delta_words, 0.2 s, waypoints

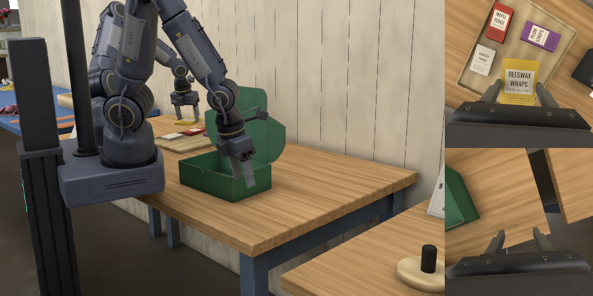R 38 404 1169, 19 98 9, 43 0 -90, 60. L -159 419 1997, 9 98 19, 90 0 -44, 73. Base. Camera 531, -1 27 96, 100 4 0

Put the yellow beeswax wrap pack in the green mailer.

R right 0 tipaway 0 L left 4 up 6 near 54 cw 2 close 6 B500500500
